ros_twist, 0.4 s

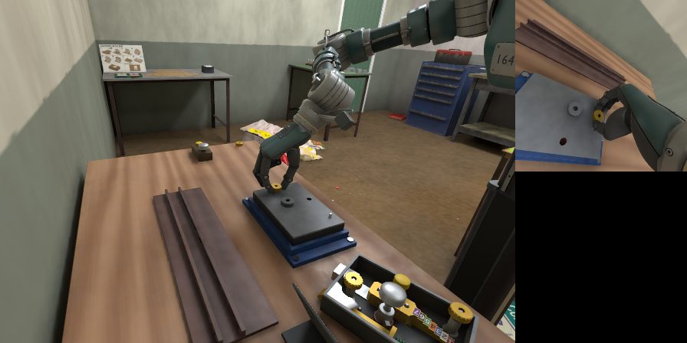R 521 -68 61, 0 0 -100, 100 6 0, 16, tips 15 32 124, 24 63 124, 6 63 124, -10 43 56, -22 41 51. Base. Camera 667 450 361, -17 -88 -45, -98 17 4

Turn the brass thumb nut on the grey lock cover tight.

twist: {linear: {x: 0.002, y: 0.002, z: 0.001}, angular: {x: 0.00, y: -0.01, z: -2.04}}
gripper: {position: 0.002}
thumb: {thumb_x: 0.003, thumb_y: -0.002, thumb_z: 0.000}
index: {index_x: 0.000, index_y: 0.000, index_z: 0.000}
middle: {middle_x: 0.000, middle_y: 0.000, middle_z: 0.000}
ring: {ring_x: 0.000, ring_y: 0.000, ring_z: 0.000}
little: {little_x: 0.000, little_y: 0.000, little_z: 0.000}
cmd_vel: {linear: {x: 0.000, y: 0.000}, angular: {z: 0.000}}
